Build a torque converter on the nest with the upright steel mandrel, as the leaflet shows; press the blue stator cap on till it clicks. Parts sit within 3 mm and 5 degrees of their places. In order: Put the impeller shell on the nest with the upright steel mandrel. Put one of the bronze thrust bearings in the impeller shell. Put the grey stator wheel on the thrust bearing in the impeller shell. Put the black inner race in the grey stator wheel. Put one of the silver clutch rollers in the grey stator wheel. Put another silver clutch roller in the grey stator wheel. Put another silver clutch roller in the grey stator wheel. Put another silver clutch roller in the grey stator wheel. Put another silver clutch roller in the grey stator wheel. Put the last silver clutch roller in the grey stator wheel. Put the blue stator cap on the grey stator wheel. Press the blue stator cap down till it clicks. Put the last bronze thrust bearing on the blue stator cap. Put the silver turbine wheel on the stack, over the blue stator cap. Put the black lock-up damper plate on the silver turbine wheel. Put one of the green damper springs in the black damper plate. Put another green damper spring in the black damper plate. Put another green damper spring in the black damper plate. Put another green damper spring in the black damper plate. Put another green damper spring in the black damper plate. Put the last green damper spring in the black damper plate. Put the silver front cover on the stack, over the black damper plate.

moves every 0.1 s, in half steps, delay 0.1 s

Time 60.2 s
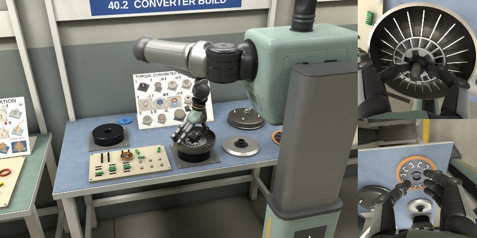C528 R656678589487599494521497402027t500477645i523522646m500521646r477522646e719575555 L517691559487599493588515546031t500526629i523400631m500477631r477405636e470581537

L497502497t500492497i500497498m500513494r500498499
Lt500497499i500499499m500505498r500499499
Lt500501500i500501500m500499500r500501500
L496498498i500501501r500501501
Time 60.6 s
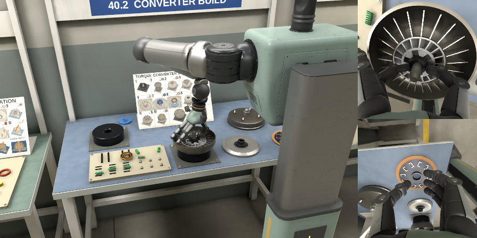C528 R655678589487599494521497402027t500477645i523522646m500521646r477522646e719575555 L516691559487599493588514546031t500526629i523399630m500477632r477403634e470581537

L497496497t500501500m500498500
Lt500502500m500498500
L499494499t500504500m500496500
L499480499t500507500i500499500m500493499r500499500e503480503
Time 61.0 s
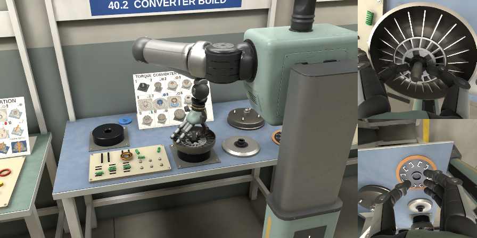C528 R655678589487599494521497402027t500477645i523522646m500521646r477522646e719575555 L516691559488599494588514546034t500527629i523399631m500475631r477403634e469581537

L499464499t500505500i500499499r500497497e500472500
L500452497i500499499r500495496e497474494
L500446497i500498498m500499500r500496497e497470494
L500454497e501464499
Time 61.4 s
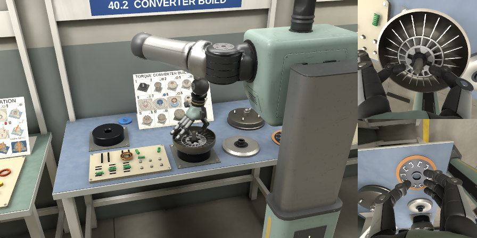C528 R655678589487599494521497402027t500477645i523522646m500521646r477522646e719575555 L516684559488599494588514546045t500532628i523400631m500469631r477403634e469576536

L500468500i500497497r500496496e506460503
L500482500
hold
Li500496497
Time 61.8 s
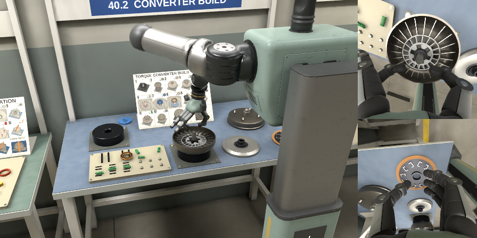C528 R655678589487599494521497402027t500477645i523522646m500521646r477522646e719575555 L516676559488599494588513546046t500533629i523400631m500469631r477398630e469569535

hold
Li500498498
hold
hold
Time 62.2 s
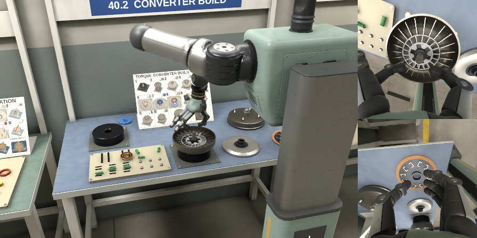C528 R655678589487599494521497402027t500477645i523522646m500521646r477522646e719575555 L516677559488599494588514546046t500533629i523397629m500469631r477397629e469569535

hold
L474500478500504500500t500494500m500504500
L444500457500510500500t500491500m500507500
L426500443500514500500t500488500m500510500
L421500437500516500500t500496500m500505500
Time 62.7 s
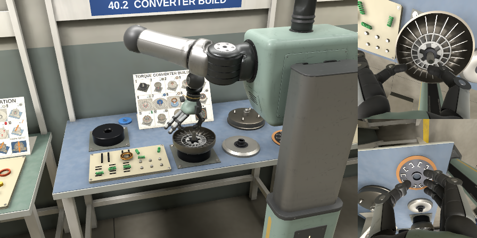C528 R655678589487599494521497402027t500477645i523522646m500521646r477522646e719575555 L509677554488599494590514541036t500528629i523397629m500474631r477397629e464569529

L418502434500516500500t500498500m500505500
L418506437500516500500m500504500
L423518440500518500500t500499500e465514397
L430536445499520501500t500497500e473528403
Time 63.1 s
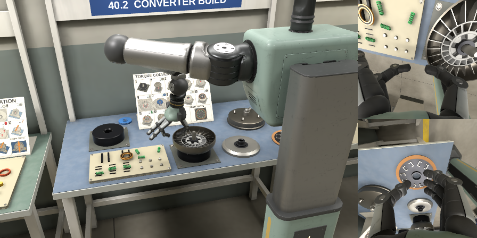C528 R655678589487599494521497402027t500477645i523522646m500521646r477522646e719575555 L489679539487599497595513528025t500524629i523397629m500481631r477397629e450572500

L448556458499520501500t500500499m500502499e483546426
L466570472500518500500t500496498i500504503m500507497r500503503e493550454
L481562485501514501500t500498500i500501500m500501500r500500501e498534483
L493546493501508501500t500498499i500500501m500503499r500501501e501522501
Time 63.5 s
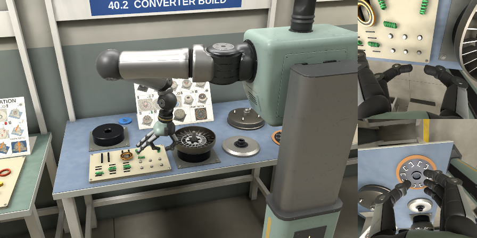C528 R655678589487599494521497402027t500477645i523522646m500521646r477522646e719575555 L480692532487599498598514515018t500521628i523400631m500485629r477398630e448581489

L500524497501504501500t500499501i500497498m500497502r500499499e503514506
Li500498499m500497501e499504501
Lr500497497
hold
